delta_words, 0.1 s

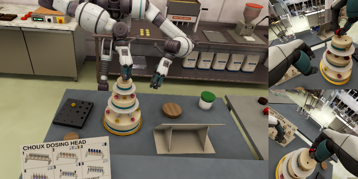R 2 638 950, 0 100 0, 19 0 -98, 5, tips 22 43 152, 29 68 154, 6 69 154. L 172 713 1008, -35 94 0, 4 1 100, 38, tips 21 -29 153, 30 -88 154, 6 -87 154. Base. Camera 1021, 5 61 79, 100 -8 0

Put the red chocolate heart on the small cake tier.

R down 9 close 5t501514496i500490496m500495498 L right 0 close 1t500500500 B500500500
